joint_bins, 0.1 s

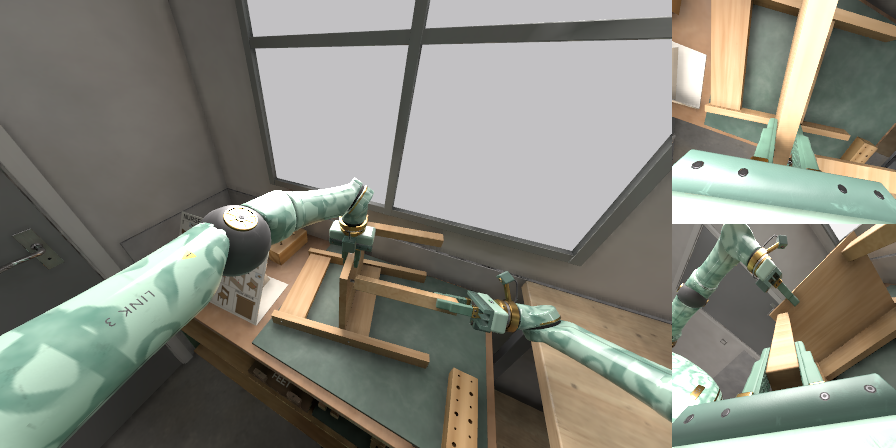R joints 37 53 -61 72 -32 75 -109, 464 -230 261, 23 97 -1, 83 -20 -51, 32. L joints 91 -12 -117 31 -94 88 2, 572 -11 271, 2 0 -100, -23 -97 0, 20. Torso joints 453. Base. Head 3 36. Camera 119 5 736, 80 5 -59, 6 -100 0

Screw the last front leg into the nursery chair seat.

130 129 127 129 128 127 133 0 128 128 128 128 128 128 128 0 128 128 128 128 128 128
